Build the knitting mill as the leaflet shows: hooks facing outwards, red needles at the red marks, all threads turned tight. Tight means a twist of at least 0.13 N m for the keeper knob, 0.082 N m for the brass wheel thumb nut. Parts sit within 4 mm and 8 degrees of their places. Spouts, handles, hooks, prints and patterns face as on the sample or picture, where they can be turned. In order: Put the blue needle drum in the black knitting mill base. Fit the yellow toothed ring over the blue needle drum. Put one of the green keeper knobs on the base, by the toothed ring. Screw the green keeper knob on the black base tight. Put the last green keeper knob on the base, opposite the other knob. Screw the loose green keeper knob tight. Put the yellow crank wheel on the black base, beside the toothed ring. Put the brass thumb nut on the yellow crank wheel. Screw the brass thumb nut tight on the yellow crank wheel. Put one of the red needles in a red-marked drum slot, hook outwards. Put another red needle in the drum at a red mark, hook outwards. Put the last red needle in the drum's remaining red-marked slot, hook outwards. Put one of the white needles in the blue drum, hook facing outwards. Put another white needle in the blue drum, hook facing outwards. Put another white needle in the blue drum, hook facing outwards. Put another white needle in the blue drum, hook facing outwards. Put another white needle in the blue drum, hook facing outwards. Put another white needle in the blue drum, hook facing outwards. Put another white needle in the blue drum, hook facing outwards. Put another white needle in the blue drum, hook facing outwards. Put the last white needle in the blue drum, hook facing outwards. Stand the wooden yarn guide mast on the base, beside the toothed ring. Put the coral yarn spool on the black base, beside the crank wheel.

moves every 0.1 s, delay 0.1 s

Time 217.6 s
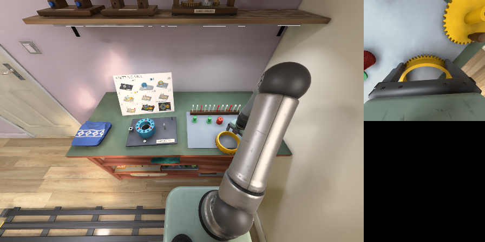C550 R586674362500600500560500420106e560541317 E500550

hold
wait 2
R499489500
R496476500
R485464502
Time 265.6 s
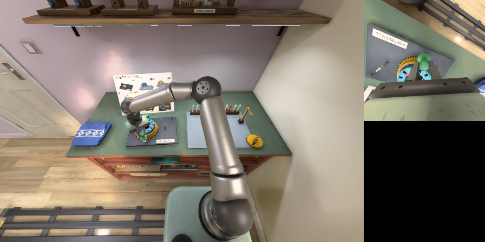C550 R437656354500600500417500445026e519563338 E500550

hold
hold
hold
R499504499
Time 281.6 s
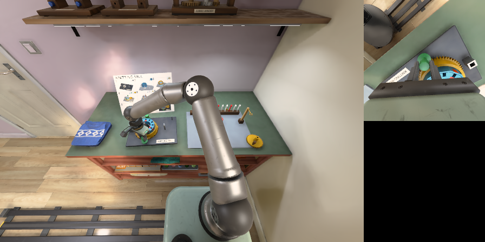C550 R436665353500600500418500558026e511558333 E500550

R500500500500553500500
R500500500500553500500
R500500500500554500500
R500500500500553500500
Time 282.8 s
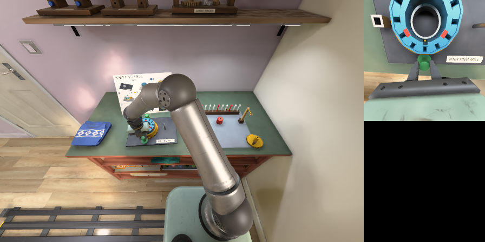C550 R436665353500600500600500509026e494548315 E500550

R501500500500553500500
R501500500500553500500
R501500500500553500500
R501500500500552500500
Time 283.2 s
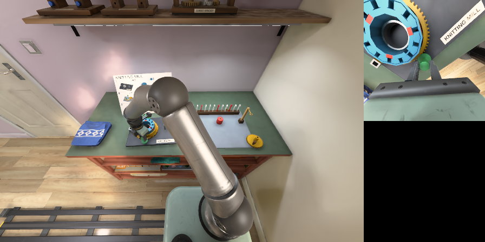C550 R436665353500600500575500434026e489547310 E500550

R501500500500550499500
R501500500500538499500
R501500500500518500500
hold
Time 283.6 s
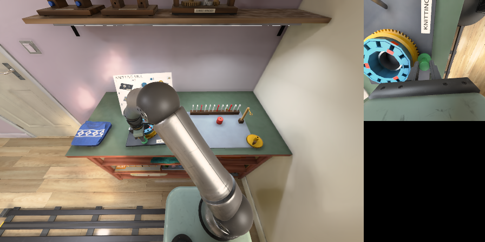C550 R436665353500600500514500401026e484547304 E500550

hold
R501500500500499499510
R501500500500499499507
hold
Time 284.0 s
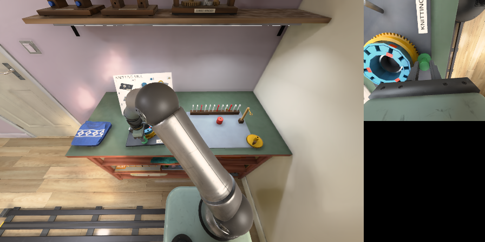C550 R436665353500600500510500401029e483547304 E500550

R500500500500500500500
R499500500500497500500
R500500500500479500500
R500501500500459500500e512499512
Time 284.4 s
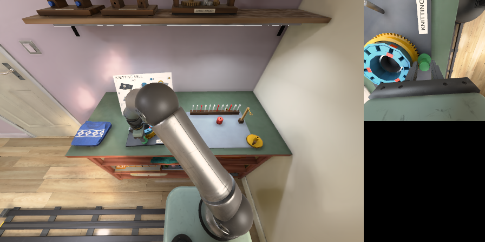C550 R436665353501600500512500401033e483547304 E500550

R500500500500450500500
R500500500500448500500
R500500500500447500500
R500500500500447500500
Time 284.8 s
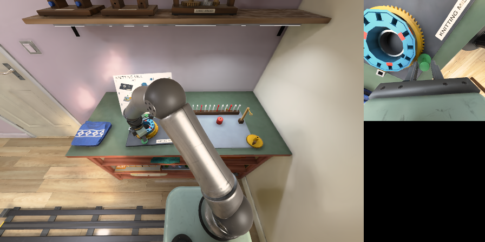C550 R436665353501600500573500432033e488547309 E500550

R500500500500447500500
R500500500499447500500
R500500500499447500500
R500500500500447500500e516505516
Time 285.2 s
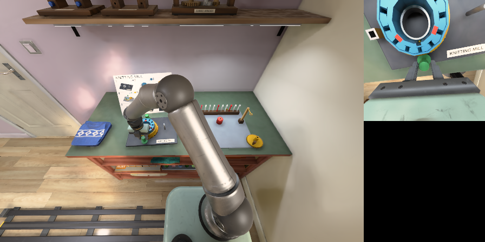C550 R437665353500600500600500506033e494548315 E500550

R500500500500447500500
R500500501500447500500
R499500500500447500500
R500501499500447500500
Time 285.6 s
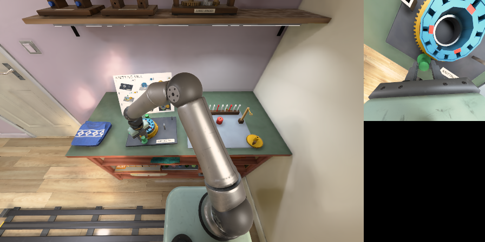C550 R436665353500600501564500577033e500550322 E500550

R500500500499447500500
R500500500499447500500
R500500500500447500500
R500500500500447500500
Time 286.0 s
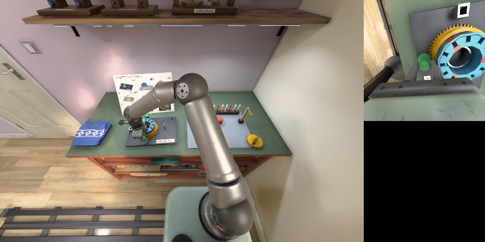C550 R436665353500600500489500599033e506554328 E500550

R500500500500447500500e514513515
R500501500500447500500
R500500500500447500500
R500500500500447500500
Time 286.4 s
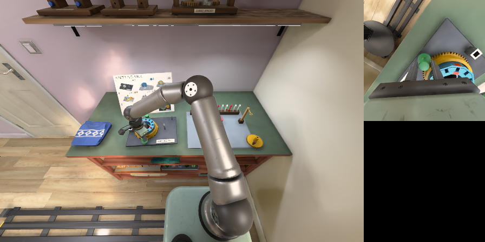C550 R436665353500600500420500560033e511559334 E500550

R501500500499447500500
R500500500499447500500
R500501500500449500500
R500501499500454500500e509514510
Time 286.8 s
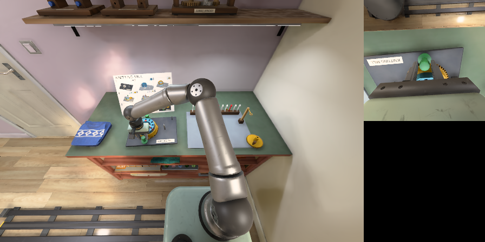C550 R436665353501600499401501484033e515565338 E500550

R500500499500472500500
R500500500
R500500500500499500500
hold
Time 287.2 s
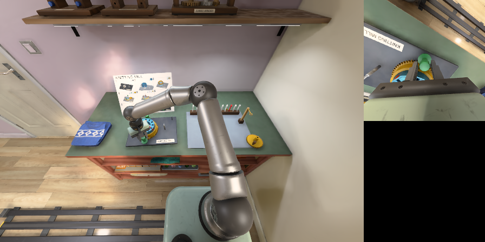C550 R437665353501600500418501443033e517569341 E500550

R500500500500500500490
hold
hold
hold
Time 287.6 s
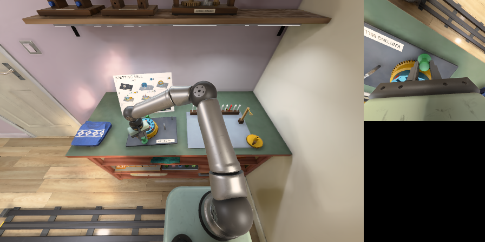C550 R436665353501600500418501443026e517569341 E500550

R500500500500504500496
R500500500500522501500
R500500500500541501500
R500500501500550501500
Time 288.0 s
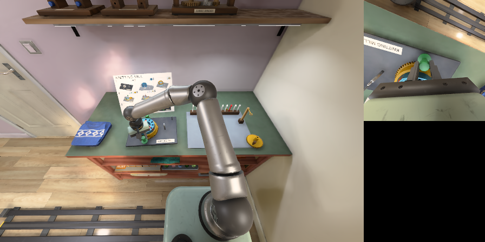C550 R436665353501600500407500463026e517567340 E500550

R500500501501553501500
R500500501501554501500e492486489
R500500501501554501500
R500500501501554500500
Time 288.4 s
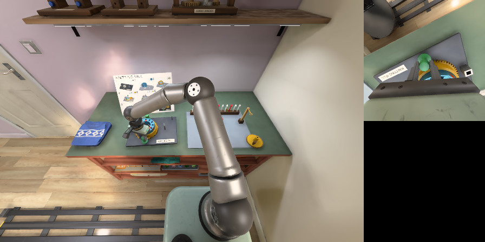C550 R436665353500600500409500541026e513561336 E500550

R501500501501554500500
R501500501501554500500
R501500501501554500500
R501500501501554500500e488490487
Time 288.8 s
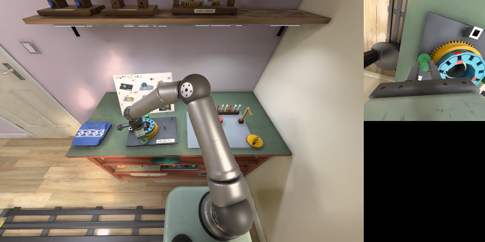C550 R436665353500600500468500595026e508556330 E500550

R501500501501554499500
R501500501501554499500
R501500500501553499500
R501500500501553499500
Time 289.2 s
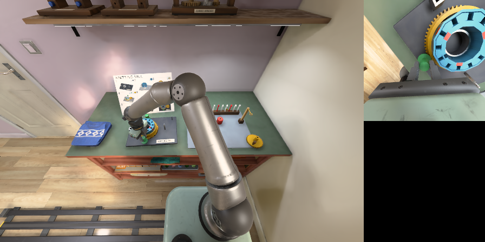C550 R436665353500600500548500588026e502552324 E500550

R501500500500554499500
R501500500500554499500
R501500500500554499500e487497488
R500500501500556500500
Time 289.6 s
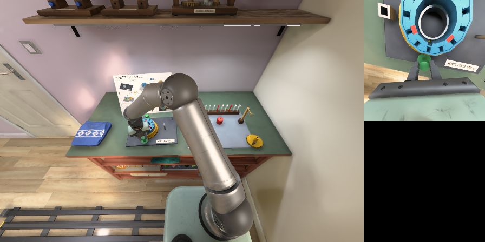C550 R436665353500600500596500528027e496549318 E500550

R501501501500558500500
R501501499500558499500
R500501500500557499500
R501501501500555500500
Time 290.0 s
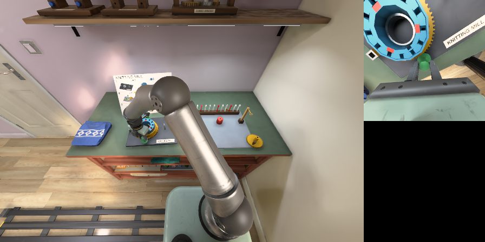C550 R436665353501600500586499449027e491547312 E500550

R501501501500551500500
R500501500500532500500
R499501499500513500500
hold
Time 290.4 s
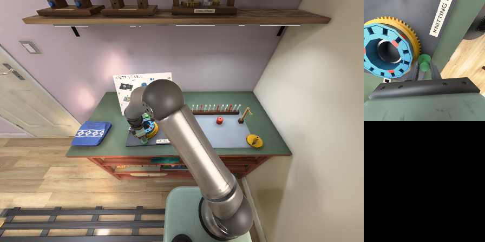C550 R437665353500600499546500411027e487547308 E500550

hold
R499501500500502500510
R499501500500502500507
hold
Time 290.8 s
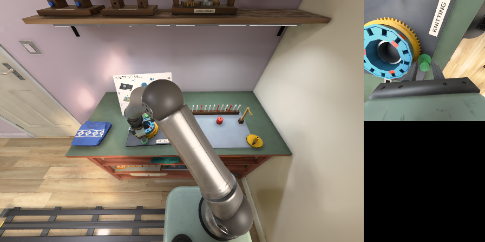C550 R437665353500600499544500410034e486547307 E500550

hold
R500494499
R500483499
R509472500
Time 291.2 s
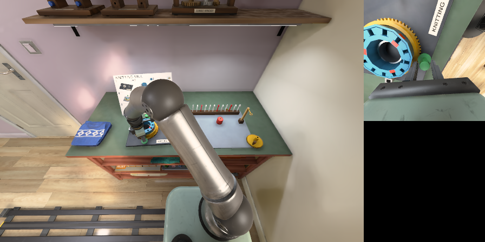C550 R437663353500600499544500410033e487546307 E500550

R524465501500499500500
R541470501500497499500
R554484501500496499500
R560496501500496500500
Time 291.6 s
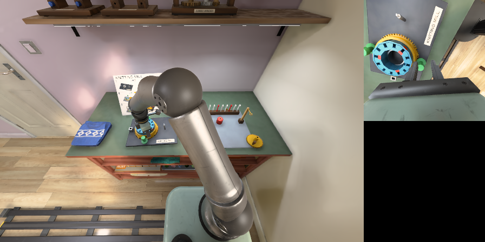C550 R449651354500600500546500411033e496537302 E500550

R562499501500496500500
R562499500500496500500e533487495
R562500500499496500500e532488495
R562499501499497499500e528490494
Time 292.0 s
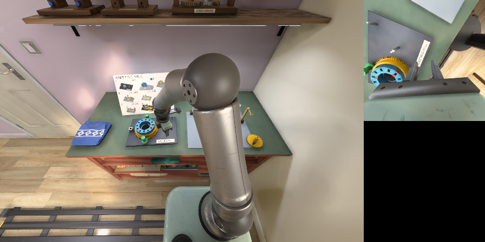C550 R477650354500600500551500414033e511530299 E500550

R561499501500497499500
R562499501500496500500
R562499501500496500500
R561500501500496499500
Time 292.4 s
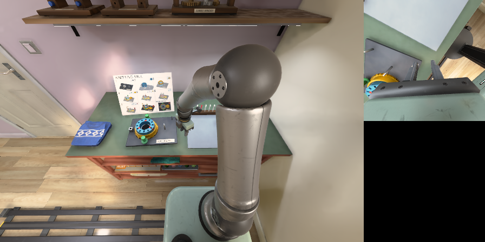C550 R504650355500600500556500417033e523526296 E500550

R561500500500496499500
R561499501500496500505
R562499501500497500500
R562499501500497499500
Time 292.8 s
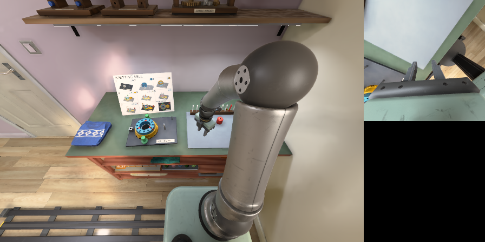C550 R531649355500600500561500421038e532524294 E500550

R562499501500496499500
R562499501500496500500
R561499500500496500500
R561500500500496499500
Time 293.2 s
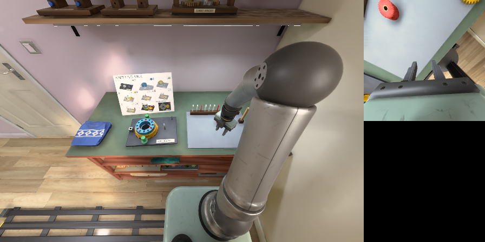C550 R559649355500600500565500424038e541524295 E500550

R561500501500496499500
R562499502500496500500
R562499501500496500500
R562499500500497499500
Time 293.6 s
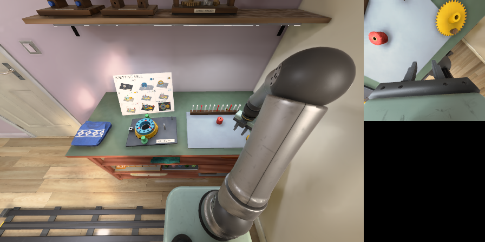C550 R586649356500600500570500429038e552527298 E500550

R561499501500497499500
R557504501501496500500
R551513501501497500500
R537520500500498499500
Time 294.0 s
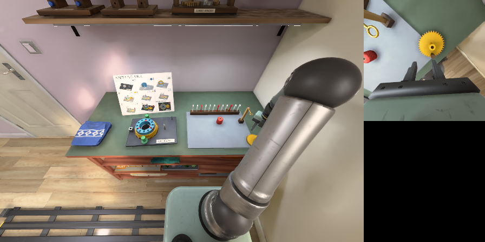C550 R612650356500600500574500432038e564533303 E500550

R518523500
R505518500
R501509501
hold
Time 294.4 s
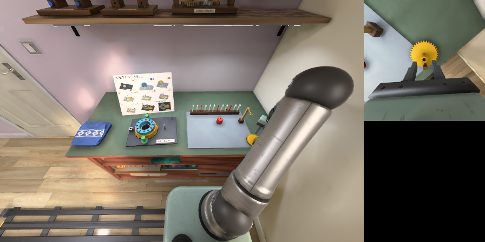C550 R620658356500600500575500433038e572539307 E500550

hold
hold
R499507500500499500500
R499514500500498500500
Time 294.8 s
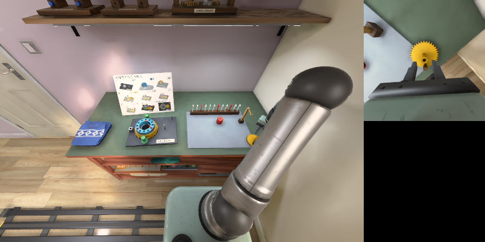C550 R620658356501600500575500433038e572539308 E500550

R500519500500498500500
R500520499
R500518500
R500515500
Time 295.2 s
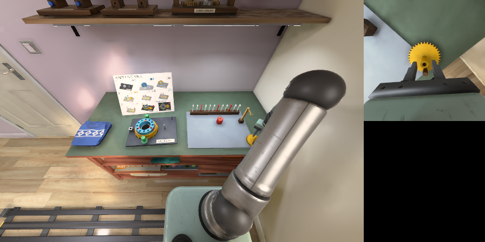C550 R619667356501600500576500435038e575543310 E500550

R500508500
hold
hold
R500500500500500500479
hold
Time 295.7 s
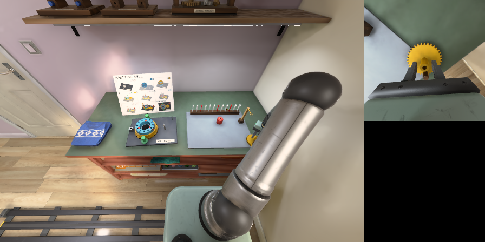C550 R619670356501600500576500435038e576545312 E500550

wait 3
R500500500500500500495
hold
hold
R499488500500499500500
R497476501500498500500
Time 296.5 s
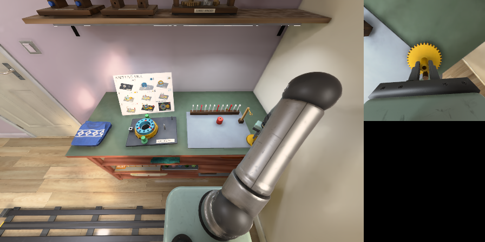C550 R619669356500600500576500435021e576545312 E500550

R485464502500494500500
R471460504500488500500
R456469507500480500500
R446483509499475500500
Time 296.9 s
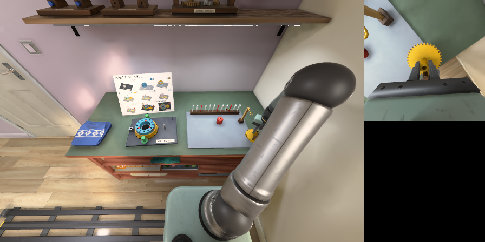C550 R610654358501600501584500446021e569536306 E500550

R441491510499474500500
R439493509500474501500
R439494509500473501500
R440495510500473500500
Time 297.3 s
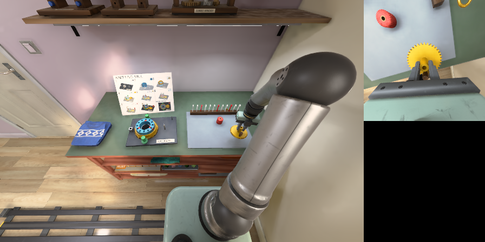C550 R584650362500600500599500484021e558530301 E500550

R440495510500473500500e485495497
R440494510500473501500
R440495509500474501500
R439495509500474500500
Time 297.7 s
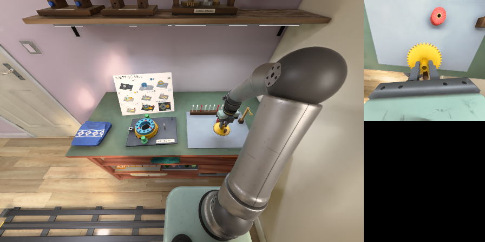C550 R558648366500600500597500525021e550528300 E500550

R439494510500473500500
R440494510500473500500
R440495510500473500500
R440494510500474501500
